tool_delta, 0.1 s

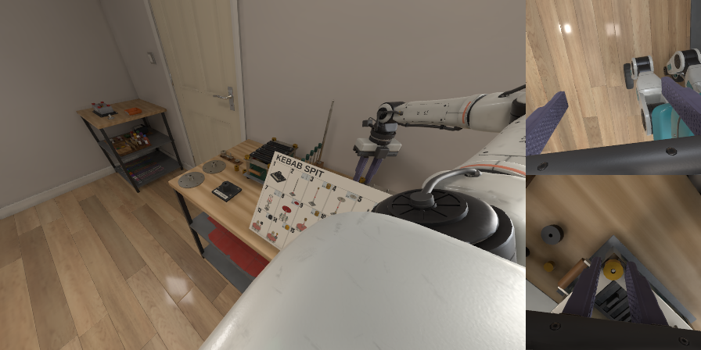R 388 432 532, 0 100 0, 100 0 -2, 33. L -312 194 -198, 0 100 0, 61 0 79, 128. Base. Head -52 38. Camera 559, 0 61 79, 100 0 0

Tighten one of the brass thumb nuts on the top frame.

R500500502499500453500 L500500500 B500500500
